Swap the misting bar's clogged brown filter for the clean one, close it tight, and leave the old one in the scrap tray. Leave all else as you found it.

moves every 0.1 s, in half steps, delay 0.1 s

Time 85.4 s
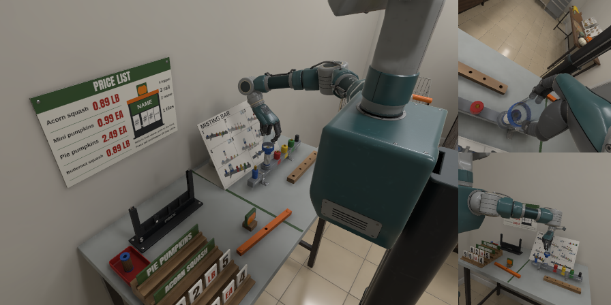C534 R540651505500600500569500428041t516518624i524574625m506573625r490543556l478542551e587581482

hold
hold
R501504496
R501516496
R501534496
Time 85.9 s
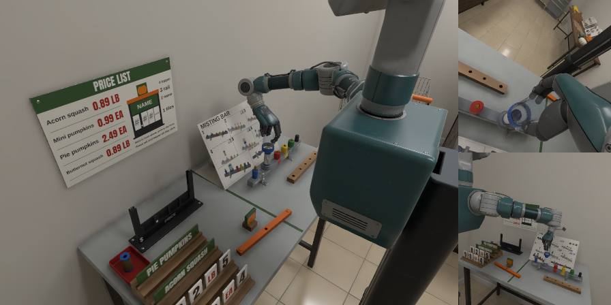C534 R540652505500600500569500428041t516518624i524574625m506573625r490543556l478542551e587582482

R501550496
R501562496
R502566497
R502558497
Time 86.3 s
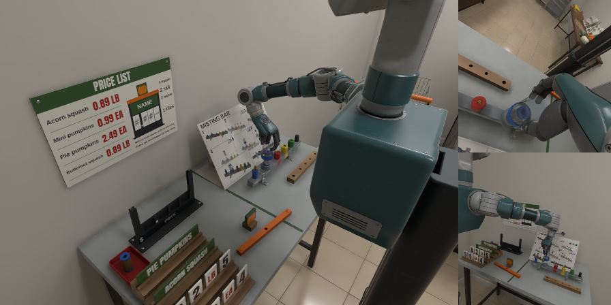C534 R540663505500600500569500428041t516518624i524574625m506573625r490543556l478542551e585586482

R501544496
R501526496
R501512496
R502504497
